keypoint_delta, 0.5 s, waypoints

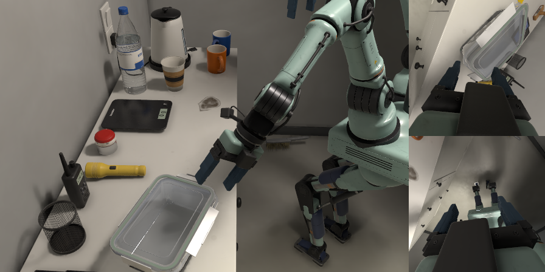R 327 449 1229, 0 100 0, 76 0 65, 94. L 14 597 568, -54 82 -19, -77 -57 -28, 74. Camera 726, -1 63 77, 100 2 0

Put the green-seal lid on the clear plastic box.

R500500500 L446490478537557512597512535
